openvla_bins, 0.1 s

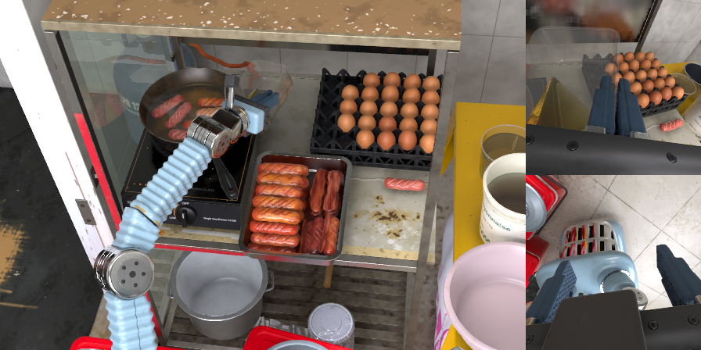R 293 430 1238, 7 64 76, 58 59 -56, 94. L 18 -172 1728, 57 -42 70, 82 36 -45, 7. Camera 1518, -7 -64 -76

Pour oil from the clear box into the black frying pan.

128 128 128 128 128 128 255 120 122 133 131 128 122 0
